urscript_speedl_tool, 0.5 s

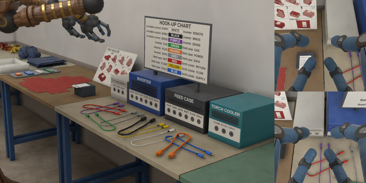R -216 361 2598, 57 69 45, 5 52 -85, 47, tips 0 -42 179, 42 0 179, 0 24 179, -24 0 179. L -360 362 2791, 60 69 41, 80 -52 -29, 48, tips 0 42 179, 42 0 179, 0 -25 179, -25 0 179. Base. Camera 821, 0 26 96, 100 -1 0

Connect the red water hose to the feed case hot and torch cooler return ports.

speedl(in_tool([-0.046, 0.048, 0.064, 0.00, 0.00, 0.00]), a=5) # right
rq_move(194) # right
set_thumb([0.000, 0.000, 0.000]) # right
set_index([0.000, 0.000, 0.000]) # right
set_middle([0.000, 0.000, 0.000]) # right
set_ring([0.000, 0.000, 0.000]) # right
speedl(in_tool([-0.046, -0.048, 0.063, 0.00, 0.00, 0.00]), a=5) # left
rq_move(193) # left
set_thumb([0.000, 0.000, 0.000]) # left
set_index([0.000, 0.000, 0.000]) # left
set_middle([0.000, 0.000, 0.000]) # left
set_ring([0.000, 0.000, 0.000]) # left
set_base([0.000, 0.000, 0.000])
